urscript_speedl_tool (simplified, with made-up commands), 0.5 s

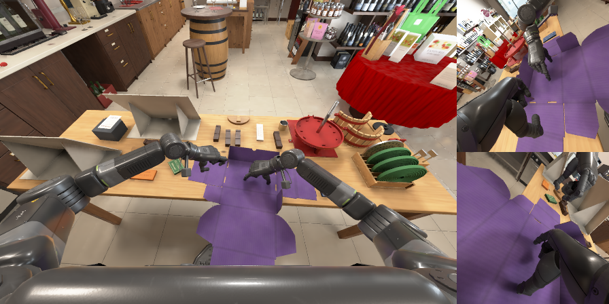R 129 651 342, -2 100 2, -98 -2 20, 67, tips 15 -12 122, 16 97 126, 7 43 74, -10 40 66, -21 39 60. L -61 562 357, 10 99 5, -93 11 -34, 26, tips 16 -18 106, 16 -75 107, 6 -43 75, -10 -40 66, -21 -39 59. Base. Head 0 52. Camera 1465, 0 78 62, 100 0 0

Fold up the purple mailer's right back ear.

right: speedl(in_tool([0.000, 0.000, 0.000, 0.00, 0.00, 0.00]), a=5)
right: rq_move(116)
right: set_thumb([0.000, 0.000, 0.000])
right: set_index([0.000, 0.000, 0.000])
right: set_middle([0.000, 0.000, 0.000])
right: set_ring([0.000, 0.000, 0.000])
right: set_little([0.000, 0.000, 0.000])
left: speedl(in_tool([0.072, 0.086, 0.121, -0.05, 0.07, 0.68]), a=5)
left: rq_move(185)
left: set_thumb([0.000, 0.000, 0.000])
left: set_index([0.000, 0.000, 0.000])
left: set_middle([0.000, 0.000, 0.000])
left: set_ring([0.000, 0.000, 0.000])
left: set_little([0.000, 0.000, 0.000])
set_base([0.000, 0.000, 0.000])
set_head([0.00, 0.00])
